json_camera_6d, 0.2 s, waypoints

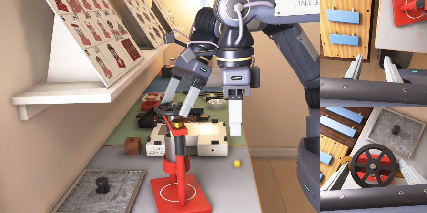R 37 -1 868, -41 91 8, -36 -24 90, 102. L 147 37 686, 7 96 28, 14 -29 95, 42. Base. Camera 500, -7 -96 -28
{"right": {"position": [0.037, -0.001, 0.868], "rotation": [-0.840, -0.338, -0.425, -0.360, -0.239, 0.902], "gripper": 0.102}, "left": {"position": [0.147, 0.037, 0.686], "rotation": [-0.988, 0.026, 0.154, 0.140, -0.288, 0.947], "gripper": 0.042}, "base": [0.000, 0.000, 0.000]}

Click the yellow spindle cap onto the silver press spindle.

{"right": {"position": [0.037, -0.002, 0.868], "rotation": [-0.839, -0.338, -0.425, -0.360, -0.239, 0.902], "gripper": 0.102}, "left": {"position": [0.163, 0.052, 0.736], "rotation": [-0.988, 0.025, 0.154, 0.141, -0.290, 0.947], "gripper": 0.042}, "base": [0.000, 0.000, 0.000]}
